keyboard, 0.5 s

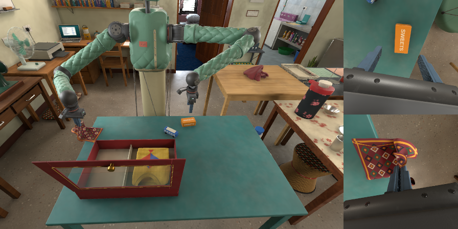R -583 730 773, -6 100 0, -100 -6 -2, 3. L 141 652 886, 0 100 0, -5 0 100, 80. Base. Camera 813, 2 63 78, 100 -3 0

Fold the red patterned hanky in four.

R> d33 f11 w1 k1 q1 j14 z3
